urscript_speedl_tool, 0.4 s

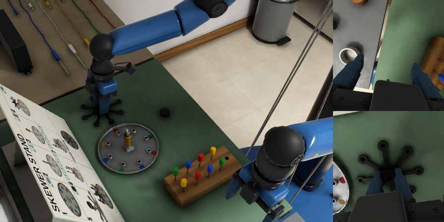R -174 934 800, -11 99 -8, -57 0 82, 27. L 207 823 404, -14 99 -10, -59 0 80, 94. Base. Camera 954, 2 77 64, 100 -3 0

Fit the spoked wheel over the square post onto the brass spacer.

speedl(in_tool([0.005, -0.002, -0.034, 0.00, 0.00, 0.00]), a=5) # right
rq_move(255) # right
speedl(in_tool([0.000, 0.000, 0.000, 0.00, 0.00, 0.00]), a=5) # left
rq_move(0) # left
set_base([0.000, 0.000, 0.000])
